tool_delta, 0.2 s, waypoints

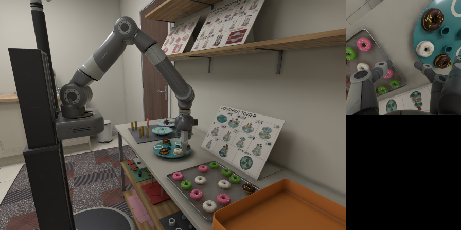R 59 387 872, 0 100 0, 4 0 100, 57, tips 0 -41 175, 30 125 157, 0 39 178, -30 121 160. Base. Camera 1246, 0 24 97, 100 0 0

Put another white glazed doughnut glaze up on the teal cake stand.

R478451501500500489501t500500500i500500500m500500500r500505496 B500500500
